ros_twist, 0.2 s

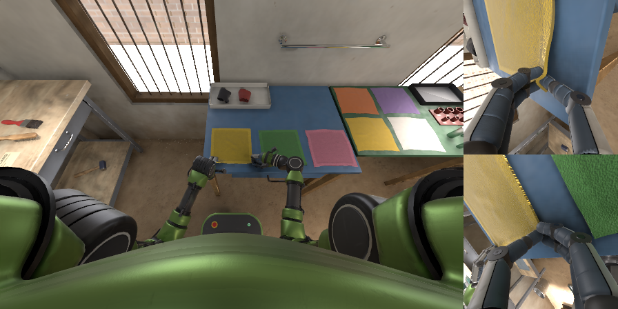R 453 -124 783, 28 49 -83, -41 -72 -56, 0, tips 0 -5 143, 12 3 144, -12 8 146. L 453 97 783, 72 -12 -68, -67 12 -73, 0, tips 0 6 146, 12 -6 148, -12 -6 148. Base. Head 0 63. Camera 95 0 1575, 45 0 -89, 0 -100 0

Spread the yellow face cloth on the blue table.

right_twist: {linear: {x: -0.007, y: 0.001, z: -0.001}, angular: {x: -0.02, y: 0.03, z: 0.03}}
right_gripper: {position: 0.000}
right_thumb: {thumb_x: 0.000, thumb_y: 0.000, thumb_z: 0.000}
right_index: {index_x: 0.000, index_y: 0.000, index_z: 0.000}
right_middle: {middle_x: 0.000, middle_y: 0.000, middle_z: 0.000}
left_twist: {linear: {x: -0.006, y: -0.001, z: -0.006}, angular: {x: -0.01, y: 0.04, z: 0.00}}
left_gripper: {position: 0.000}
left_thumb: {thumb_x: 0.000, thumb_y: 0.000, thumb_z: 0.000}
left_index: {index_x: 0.000, index_y: 0.000, index_z: 0.000}
left_middle: {middle_x: 0.000, middle_y: 0.000, middle_z: 0.000}
cmd_vel: {linear: {x: 0.000, y: 0.000}, angular: {z: 0.00}}
head: {pan: 0.00, tilt: 0.00}
